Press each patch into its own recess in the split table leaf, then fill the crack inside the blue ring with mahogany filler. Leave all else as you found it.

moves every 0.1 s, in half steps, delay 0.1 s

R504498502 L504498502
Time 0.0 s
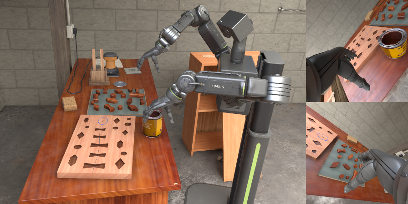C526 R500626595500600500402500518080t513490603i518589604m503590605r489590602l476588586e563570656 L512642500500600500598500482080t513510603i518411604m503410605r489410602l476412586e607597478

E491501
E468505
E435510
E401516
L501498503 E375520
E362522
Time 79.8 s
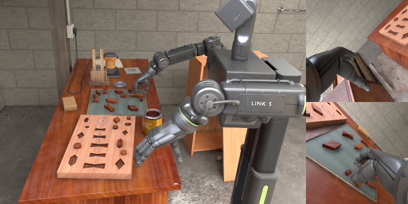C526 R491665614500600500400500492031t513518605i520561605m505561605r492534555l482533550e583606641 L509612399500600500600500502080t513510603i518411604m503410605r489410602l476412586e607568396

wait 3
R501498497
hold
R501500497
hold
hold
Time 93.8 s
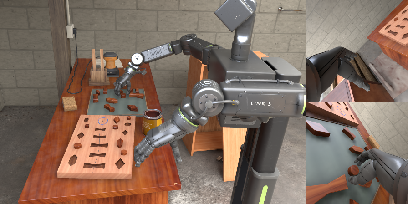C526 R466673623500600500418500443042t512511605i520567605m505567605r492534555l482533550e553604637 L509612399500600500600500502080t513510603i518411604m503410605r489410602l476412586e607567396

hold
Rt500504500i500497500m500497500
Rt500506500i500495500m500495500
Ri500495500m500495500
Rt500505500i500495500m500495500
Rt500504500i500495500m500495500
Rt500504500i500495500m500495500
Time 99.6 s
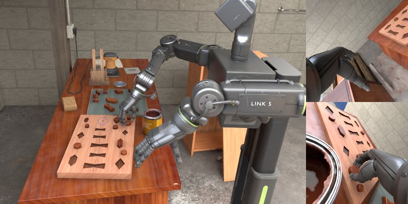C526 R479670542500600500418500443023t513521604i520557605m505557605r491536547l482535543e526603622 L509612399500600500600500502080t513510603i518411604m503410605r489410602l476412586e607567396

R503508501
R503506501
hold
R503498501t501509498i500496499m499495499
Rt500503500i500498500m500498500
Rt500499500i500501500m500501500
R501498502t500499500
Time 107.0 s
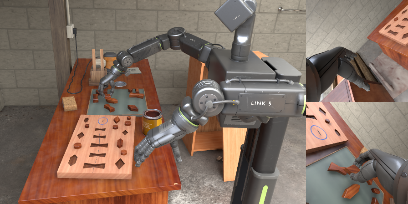C526 R448661590501600501405501468022t513521604i520556605m506556605r492534548l482534544e535594629 L509612399500600500600500502080t513510603i518411604m503410605r489410602l476412586e607567396

R474498376499542503500
R474498376498542501500
R474498376498542501500e422494415
R474498376498542501500e422496402
R476498375499540503500e424498391
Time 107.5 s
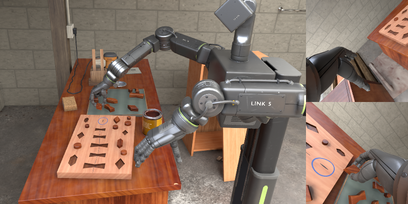C526 R442661563501600500400501499022t513521604i520556605m506556605r492535547l482535543e519591614 L509612399500600500600500502080t513510603i518411604m503410605r489410602l476412586e607567396

R476500375499540503500e430504382
R476500375501540502500e438508373
R476498375500540500500e445514364
R477500377500540500500e455520357
R476502379499538503500e467526353
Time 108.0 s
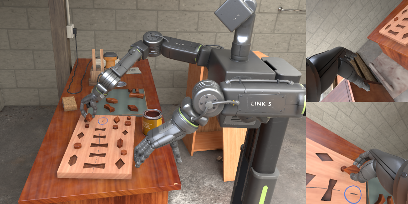C526 R435661533501600500405501532022t513521604i520556605m506556605r492535547l482535543e502593582 L509612399500600500600500502080t513510603i518411604m503410605r489410602l476412586e607567396

R480514397499532503500
R485524420501522502500
R491532450500512500500
R497532473
R499522490499502503500
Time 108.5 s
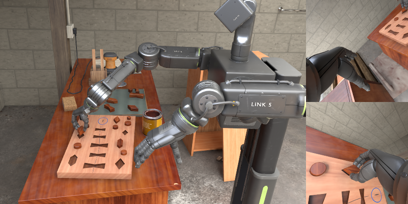C526 R432666515501600500411501546022t513521604i520556605m506556605r492535547l482535543e500600561 L509612398500600500600500502080t513510603i518411604m503410605r489410602l476412586e607567396

hold
hold
hold
R501500510500498500500
R500502517
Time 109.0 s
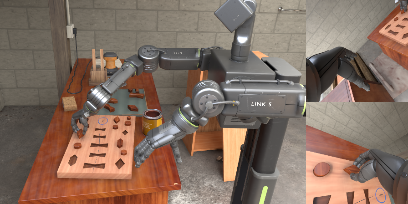C526 R431668515500600500412500547022t513521604i520556605m506556605r492535547l482535543e500601561 L509612399500600500600500502080t513510603i518411604m503410605r489410602l476412586e607567396

R498502518
R499504511
R501504504
R503506501
R503506501
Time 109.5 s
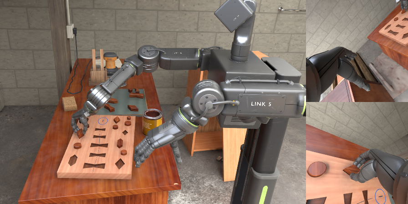C526 R431669517500600500411500546022t513521604i520556605m506556605r492535547l482535543e500601562 L509612399500600500600500502080t513510603i518411604m503410605r489410602l476412586e607567396

R501506504
hold
R501504502
hold
hold
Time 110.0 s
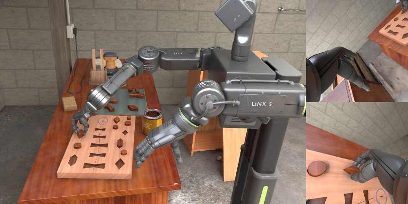C526 R431669517500600500411500546022t512521604i520555605m506555605r492535547l482535543e500602562 L509612399500600500600500502080t513510603i518411604m503410605r489410602l476412586e607567396

hold
R503500503
R503498503
R503498503
R503498503
hold
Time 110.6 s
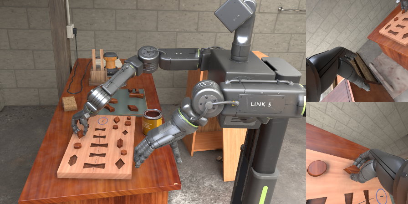C526 R431670517500600500411500546022t512521604i520555605m506555605r492535547l482535543e500602562 L509612399500600500600500502080t513510603i518411604m503410605r489410602l476412586e607567396

hold
R503500501
hold
hold
hold
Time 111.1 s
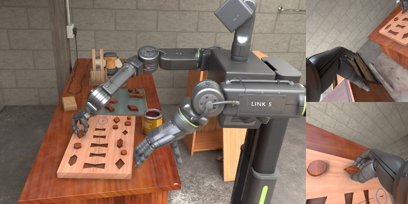C526 R431670517500600500411500546022t513521604i520555605m506555605r492535547l482535543e500602562 L509612399500600500600500502080t513510603i518411604m503410605r489410602l476412586e607567396

hold
hold
R503498503
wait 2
R503502503
R503504503
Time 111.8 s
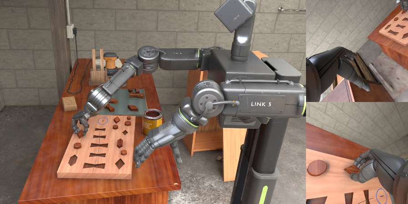C526 R431670517500600500411500546022t513521604i520556605m506555605r492535547l482535543e500602562 L509612399500600500600500502080t513510603i518411604m503410605r489410602l476412586e607567396

R503508503
hold
hold
R503498503t501508498i500496499m499497499r500501500
Rt500503500i500499500m500499500
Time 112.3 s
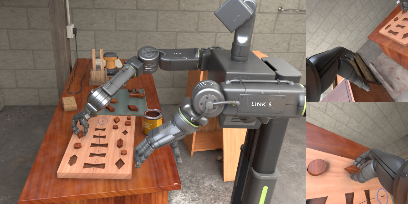C526 R431671517500600500411500546022t513521604i521556605m506556605r492535547l482535543e500603562 L509612399500600500600500502080t513510603i518411604m503410605r489410602l476412586e607567396

Rt500499500i500501500m500501500r500499500
Rt500499500r500499500
R503498501t500498500i500502500m500502500
Rt500498500i500502500m500502500
Rt500497500i500503500m500503500
Rt500498500i500503500m500503500r500500501l500500501
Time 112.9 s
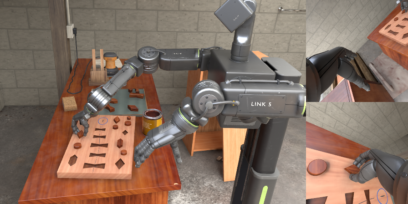C526 R431671517500600500411500546027t513519604i521558605m506558605r492535547l482535543e500603562 L509612399500600500600500502080t513510603i518411604m503410605r489410602l476412586e607567396

Rt500499500m500503500r500499505l500499503
Ri499502500l501498504
R503494503l501499504
R504472505r500500502l500500503e501480502 Le499500498
R504448511t500498500i500503500m500503500r500500502l500500502e500464513
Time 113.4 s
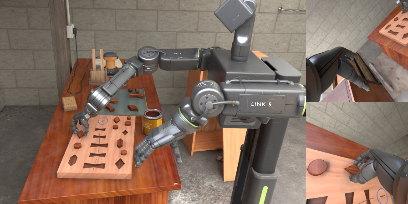C526 R431669517500600500411500546032t513517604i520562605m506562605r492534552l482533548e500602562 L509612399500600500600500502080t513510603i518411604m503410605r489410602l476412586e607567396

R513444544500506500500t500492500i500508500m500508500e503456546
R525458580500514500500t500487500i500513500m500513500r500500502l500500501e506458574
R536480612500520500500t500483500i500516500m500516500l500500501e511452587
R539496626499522498500t500487500i500512500m500512500r500500502e517458592
R540504630499522498500e521470592
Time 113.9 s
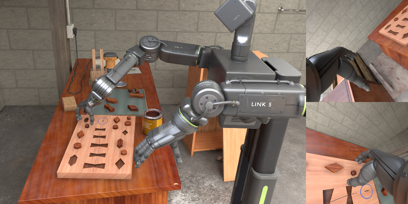C526 R435662531499600500415499553063t513502605i520578606m506577606r492534555l482533549e500594573 L509612399500600500600500502080t513510603i518411604m503410605r489410602l476412586e607567396

R540506630499522498500e525482593
R540508628499524498500
R540508630501524497500
R540508630501524497500
R540508630502522499500e543496583
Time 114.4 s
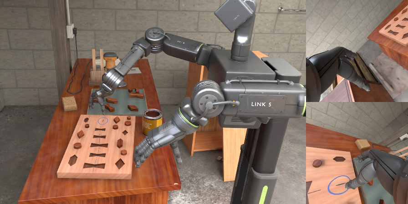C526 R444663561500600500426500568072t513497604i520581606m506581605r492534556l482533550e508589598 L509612399500600500600500502080t513510603i518411604m503410605r489410602l476412586e607567396

R538508622500522500500e545496576
R536506612500520500500e544498567
R529506591499516498500e537502553
R523504568502512499500
R514502540
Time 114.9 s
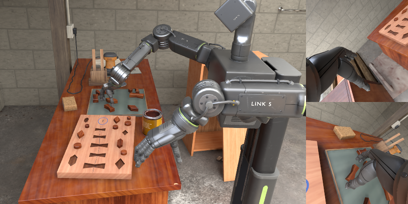C526 R451665582500600500436500576072t513497604i520581606m506581605r492534556l482533550e516589610 L509612399500600500600500502080t513510603i518411604m503410605r489410602l476412586e607567396

hold
R502500506500502500500
hold
hold
hold
hold
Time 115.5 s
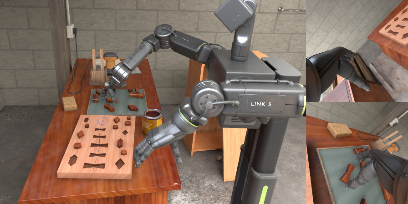C526 R451665585500600500438500578072t513497604i520581606m506581605r492534556l482533550e518589613 L509612399500600500600500502080t513510603i518411604m503410605r489410602l476412586e607567396

R502516499
R504534499499498498500
R504542499
R503536501
R503524501
R503514501
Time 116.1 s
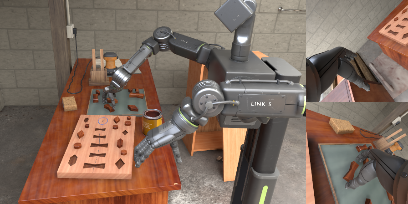C526 R452672585501600500437501578072t513497604i520581606m506581605r492534556l482533550e517593612 L509612399500600500600500502080t513510603i518411604m503410605r489410602l476412586e607567396

hold
hold
hold
Rt500505500i500496500m499495500
hold
Rt500505500i500496500m500495500
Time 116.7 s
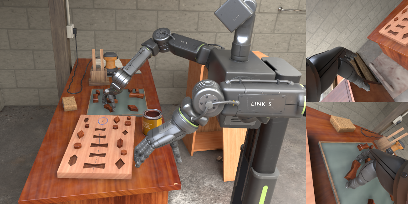C526 R452673585501600500437500578065t513501605i520578606m505578605r492534556l482533550e516593612 L509612399500600500600500502080t513510603i518411604m503410605r489410602l476412586e607567396

Rt500505500i500496500m500495500
Rt500505500i500496500m500495500
Rt500505500i500496500m500495500
Rt500499500i500496500m500500499
Rt500503500i500500499m500499500
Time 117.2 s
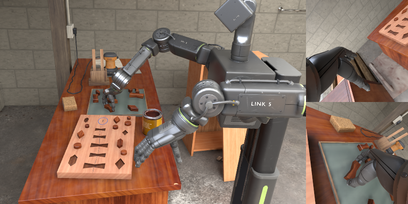C526 R452673585501600500437500578057t513504604i520574606m505574605r492534556l482533550e516593612 L509612399500600500600500502080t513510603i518411604m503410605r489410602l476412586e607567396

Rt500509500i500499500m500497500r500500498l501500499
Rt500514500i500497501m500494500l501500498
R503488501i500495501m500493499r500500497
R503470501t501512500i499493500m500492499l500500498
R502446489501498502500r500500498l500500498e504470499
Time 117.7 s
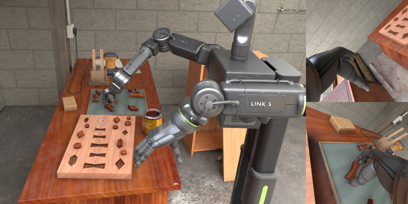C526 R452672585501600500437500578056t513506605i520574606m505574605r492534553l483533548e517593612 L509612399500600500600500502080t513510603i518411604m503410605r489410602l476412586e607567396

R504428467500492500500r500500498
R503432435500482500500t500513499r500500498l500500498
R506456405500474500500
R506482382500470500500i500495500r500500498l500501498e465488447
R507496373500468500500e460494438
